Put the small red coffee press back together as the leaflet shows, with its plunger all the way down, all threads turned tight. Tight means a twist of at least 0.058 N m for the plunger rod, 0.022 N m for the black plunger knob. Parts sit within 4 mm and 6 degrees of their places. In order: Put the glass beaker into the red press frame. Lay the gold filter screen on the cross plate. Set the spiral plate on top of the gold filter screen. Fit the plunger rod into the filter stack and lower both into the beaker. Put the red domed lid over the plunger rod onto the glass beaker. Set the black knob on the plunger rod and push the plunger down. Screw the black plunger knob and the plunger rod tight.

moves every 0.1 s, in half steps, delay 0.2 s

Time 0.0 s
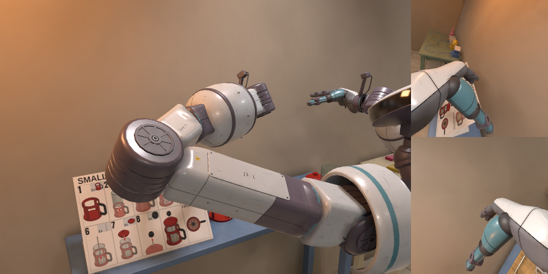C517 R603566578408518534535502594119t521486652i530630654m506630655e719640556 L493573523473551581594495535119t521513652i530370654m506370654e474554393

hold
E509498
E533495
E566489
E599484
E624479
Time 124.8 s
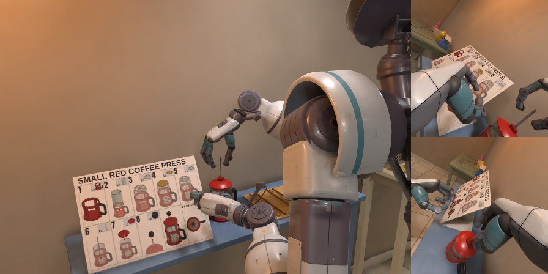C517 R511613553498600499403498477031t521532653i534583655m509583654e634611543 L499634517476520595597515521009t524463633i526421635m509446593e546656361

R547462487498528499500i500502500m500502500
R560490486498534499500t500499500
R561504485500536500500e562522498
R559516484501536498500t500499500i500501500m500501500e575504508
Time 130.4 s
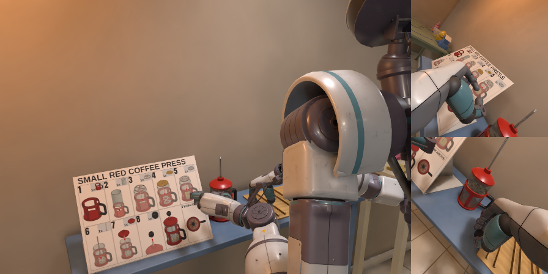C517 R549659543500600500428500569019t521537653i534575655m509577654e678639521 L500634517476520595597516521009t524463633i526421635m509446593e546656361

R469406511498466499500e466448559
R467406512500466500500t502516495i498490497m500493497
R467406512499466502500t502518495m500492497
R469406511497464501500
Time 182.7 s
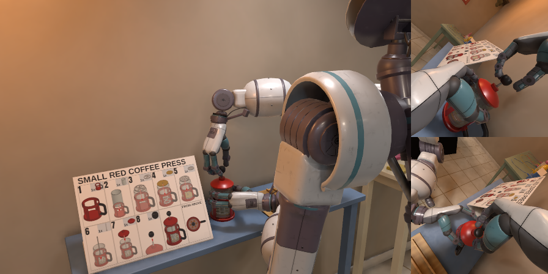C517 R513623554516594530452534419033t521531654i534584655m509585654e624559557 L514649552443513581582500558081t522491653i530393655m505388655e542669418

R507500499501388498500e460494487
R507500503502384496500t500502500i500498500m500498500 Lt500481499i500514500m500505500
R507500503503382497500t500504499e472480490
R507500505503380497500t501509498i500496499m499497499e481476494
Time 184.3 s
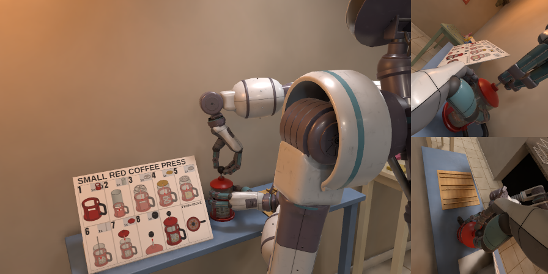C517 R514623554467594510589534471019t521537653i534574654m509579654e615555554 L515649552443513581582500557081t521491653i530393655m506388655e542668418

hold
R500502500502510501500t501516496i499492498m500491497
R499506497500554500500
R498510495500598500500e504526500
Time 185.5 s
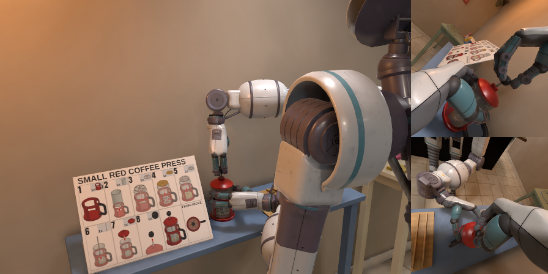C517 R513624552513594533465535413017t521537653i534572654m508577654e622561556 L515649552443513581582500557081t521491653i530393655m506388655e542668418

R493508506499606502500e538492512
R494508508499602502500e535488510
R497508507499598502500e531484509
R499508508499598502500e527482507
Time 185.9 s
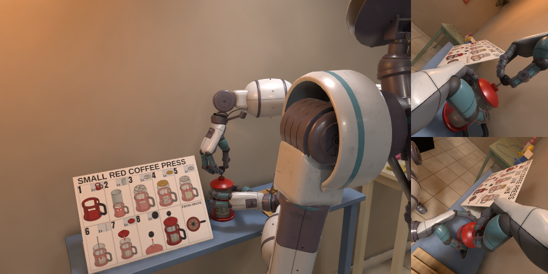C517 R512624552532594514414535463017t521537653i534572654m509577654e628558558 L515649552443513581582500557081t521491653i530393655m506388655e542669418

R499508508501598503500e519498506
R499508508501598503500
R501508509499598502500
R502508510500598500500
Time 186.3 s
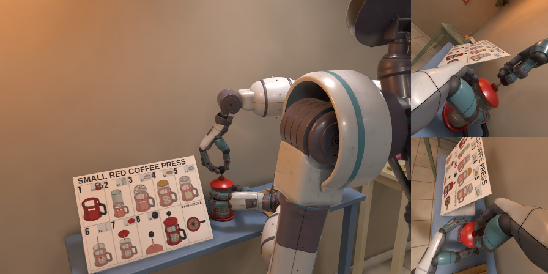C517 R512624553533594490410534528017t521537653i534572654m509577654e632556560 L515649552443513581582500557081t521491653i530393655m506388655e542669418

R503508508501598498500e492488499 Lt502481499
R505508504501600498500e486490496
R507508505501604498500e483496495
R507508505503608499500e476504494
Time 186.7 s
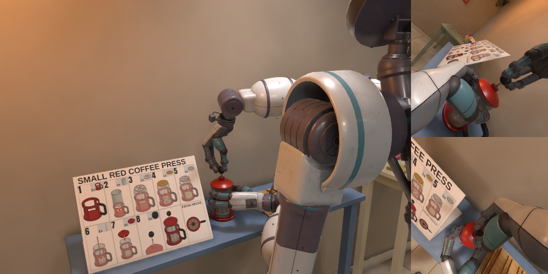C517 R512624554518594470451535580017t521537653i534572654m509577654e631554559 L515649552443513581582500557081t521491653i530393655m506388655e542669418

R507510503501612498500e469510491
R508510501501614498500e465516490
R508508501501598498500t501515496i499495498m500493497e465516490
R505504498501556498500t500503500i500499500m500499500
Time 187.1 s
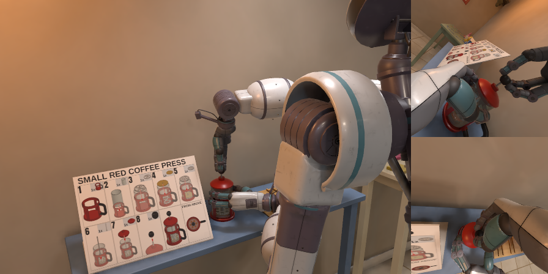C517 R512624555490594467524535591017t521537653i534572654m509577654e626556558 L515649552443513581582500557081t521491653i530392655m505388655e542668418

R503500497t500499500i500501500m500501500
R503500497
R502500496501482498500t500500499i500501500m500501500
R496500498501438498500t500499500i500501500
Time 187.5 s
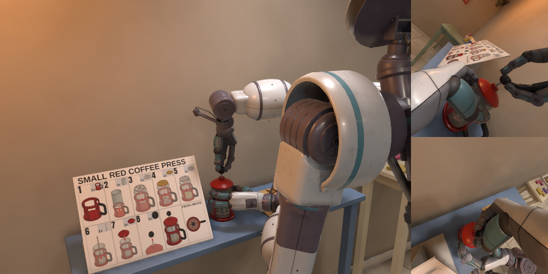C517 R513623554482594471546534582021t521535653i534573654m509579654e624557557 L515649552443513581582500557081t522491653i530393655m506388655e542669418

R493500501500400500500t500496500i500504500m500504500e529482508
R495502502500388500500t500494500i500511500m500507500
R494500499500390500500i500513500e531492509
R494502498499392502500t500499500i500508500m500502500e527486509
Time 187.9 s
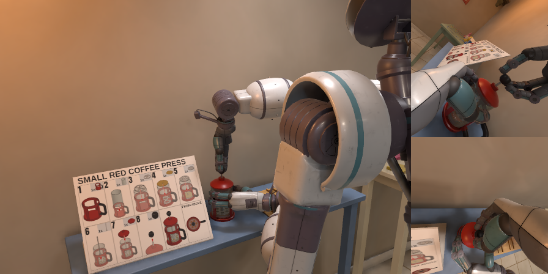C517 R513623554503594466492534594028t521532653i534578654m509583654e628554559 L515648552443513581582500557081t521491653i530392655m505388655e542668418

R494498498499396502500i500502500e525484506
R495498496499400502500t500502500
R496500494499402502500i500498500e510510502
R496502494499402502500
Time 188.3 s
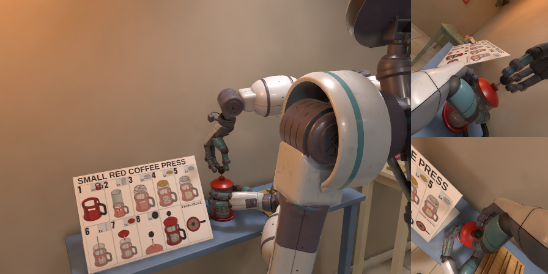C517 R513623554527594478430535562034t521530653i534586654m509585654e632552560 L515648552443513581582500557081t521491653i530393655m505388655e542669418

R498500495499404502500
R500502496499404502500e493522497
R500500496499404502500
R501500494500404500500
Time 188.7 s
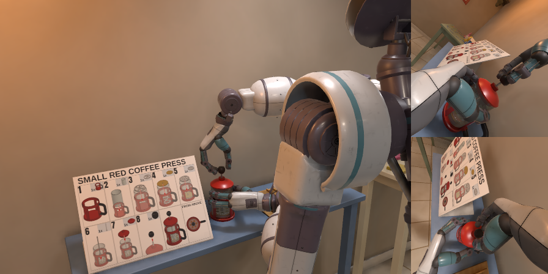C517 R513624554534594501406534501033t521531653i534584654m509585654e632556560 L515649552443513581582500557081t522491653i530393655m506388655e542669418

R501502492500402500500e471518492
R502500494501400498500e467510490
R506500496501398498500
R506500496499394497500e462508486
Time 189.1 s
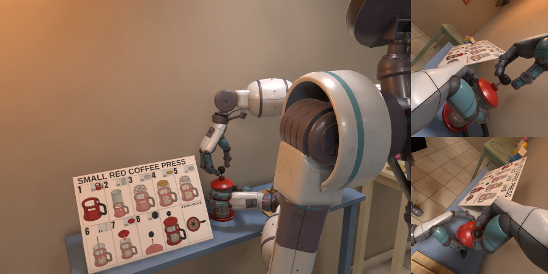C517 R512623553525594523429534439033t521531653i534584654m509585654e627560558 L515649552443513581582500557081t522491653i530393655m506388655e542669418

R508500497501390498500
R507500499501386498500e460494487
R509502499502384496500t500502500i500499500m500498500
R507500503502384496500t501504500i499499500m500499500e468484489
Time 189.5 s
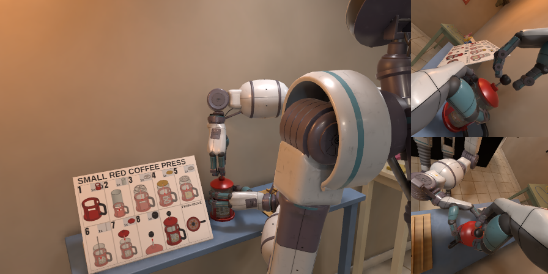C517 R513624553500594534495534406033t521531653i534584654m509585654e620561556 L515649552443513581582500558081t522491653i530393655m506388655e542669418

R507500503503384499500t501500500i499500500m500500501e475480492
R507498505503384499500t500502500i500497500m500498500e483476495
R505500504503400497500t500504500i500496500m500496500e488480497
R503500503502444496500t500504500m500495500
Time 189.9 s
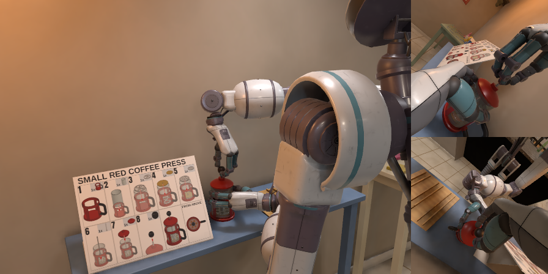C517 R513623553474594523567535435030t522533653i533583654m509584655e615558554 L515649552443513581582500557081t522491653i530393655m506388655e542668418

Rt500504500i500496500m500495500
Rt500501500i500496500m500495500
Rt500503499i500499500m500498499
R500502500502520501500t501513496i499496498m500495497
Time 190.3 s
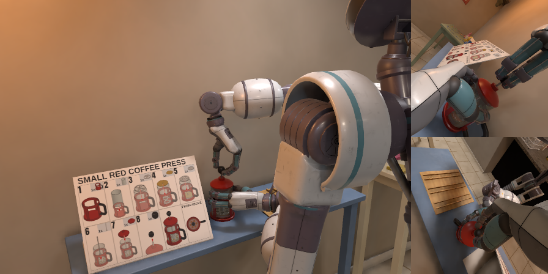C517 R513623553470594517582534453022t522536653i534579655m509579655e614556554 L514649552443513581582500557081t522491653i530393655m506388655e542669418

R497508497502564501500t502523493i499492497m499491496e500514500
R495510496500594500500t502525492i498489496m499489495e506520501
R496508498498588499500e510520502 Lt501481499i499514499m501505499
R498508499498572499500e512516503
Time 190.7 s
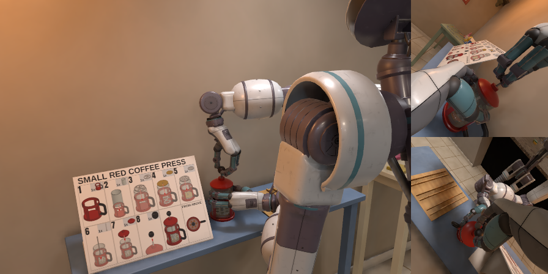C517 R513624553479594528558535426019t522539652i534578654m509578654e615558554 L515649552443513581582500557081t522491653i530393655m506388655e542669418

R496508498498564499500e514514504
R496508500499562502500e516512504
R496508500499562502500e519512506
R495508502499562502500e519508506
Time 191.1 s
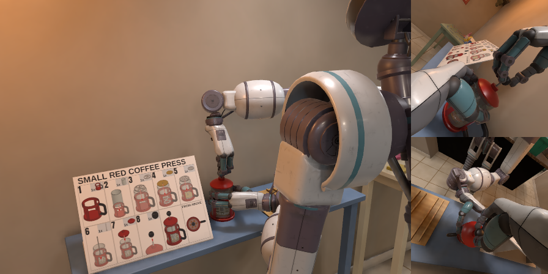C517 R513624553495594534515535408019t521538653i533578654m508577653e617560555 L514649552443513581582500557081t522491653i529393654m506388654e542668418

R497508503497562501500e517508507
R497508503497562501500e521506507
R497508503499562502500
R497508503500562500500
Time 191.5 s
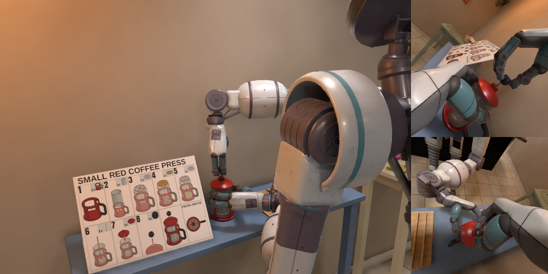C517 R513624553510594533473534410019t521539653i533578654m508577653e621561556 L514649552443513581582500557081t522491653i529393654m506388654e542668418

R497508503500562500500
R497508503499562502500e525498508
R498508504499562502500e527494509
R498508504499562502500e525494508
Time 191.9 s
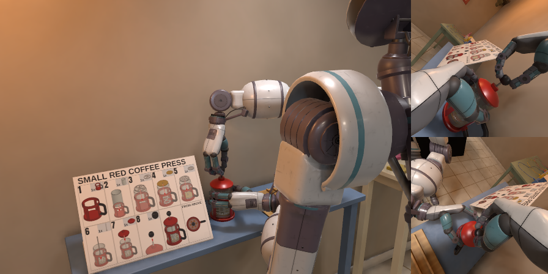C517 R513624553524594526436535431019t521538653i533578654m508577653e625561557 L514649552443513581582500557081t522491653i529393654m506388654e542668418

R498508504499562502500e523496508
R498508506499562502500e521494507
R498508504499562502500e519492506
R500508504500562500500
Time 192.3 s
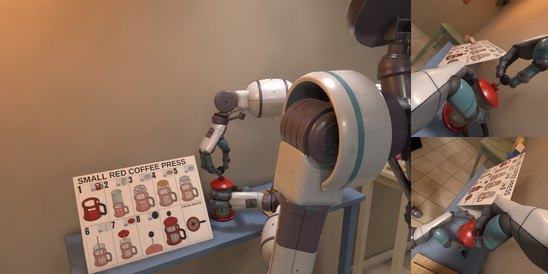C517 R512624553532594513412534466019t521538653i533578654m508577653e629558559 L515649552443513581582500557081t522491653i529393654m506388654e542669418

R500508504500560500500
R500508504499560502500
R500508504499562502500e514488504
R502508505500562500500
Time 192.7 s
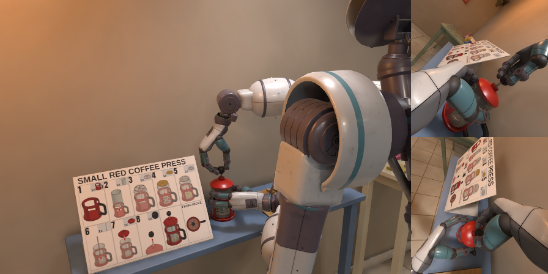C517 R512624553534594497406534507019t521538653i533578654m508577653e632556559 L514649552443513581582500557081t521491653i529393654m506388654e542669418

R500508504502562501500
R503508503502562501500
R503510503500562500500e502492501
R503510503500562500500e494492499
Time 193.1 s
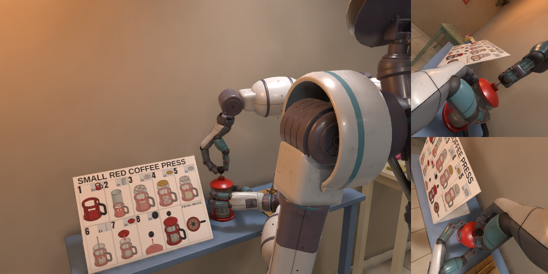C517 R512624554529594483419534548019t521538653i533578654m508577653e633554560 L514649552443512581582500557081t521491653i529393654m506388654e542669418

R503508503500562500500e494494499
R503510503500562500500e492498499
R505510504503562499500
R506510502501562498500
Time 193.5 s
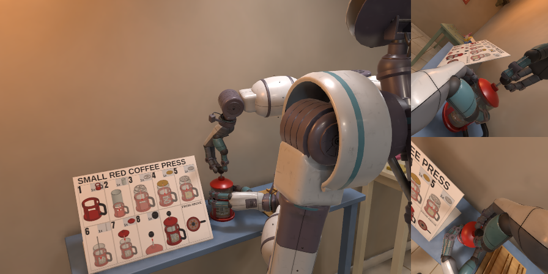C517 R512624554518594471448534578019t521538653i533578654m508577653e632552560 L515649552443512581582500557081t521491653i529393654m506388654e542669418

R504510502501562498500
R504510502501562498500e483502495
R504510500501562498500e481502494
R504510500501562498500m500491497e481506494
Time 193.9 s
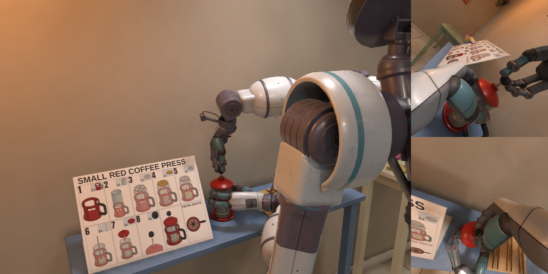C517 R513624554504594466488534593019t521538653i533578654m508577653e629552559 L515649552443513581582500557081t521491653i529393654m506388654e542669418

R504510500501562498500e481510494
R503510499501560498500e479512493
R503510499501554498500e481512494
R503510499501540498500
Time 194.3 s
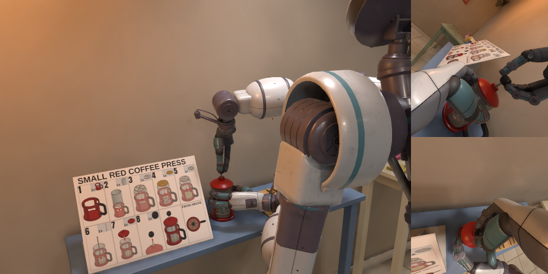C517 R513624554488594467529535589019t521538653i533578654m509578654e625553558 L515649552443512581582500557081t521491653i529393654m506388654e542668418

R503510499501522498500
hold
hold
R500504500t502520494i499491498m500492498
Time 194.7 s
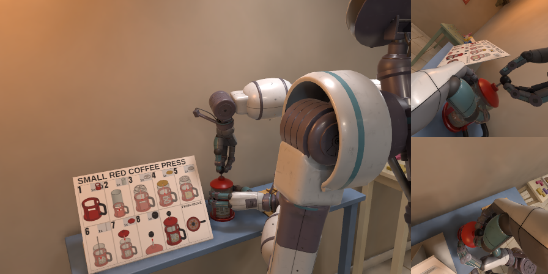C517 R513624554483594470546534582019t521538653i533578654m509578654e624554557 L515649552443513581582500557081t521491653i529393654m506388654e542669418

R500498500t501509498i500496499m500497499
R500498500t500499500i500500499m500500499
R500498500500492500500i500501500m500500499
R497498501500452500500t500499500m500501500
R495498502500410500500i499501500e527482507
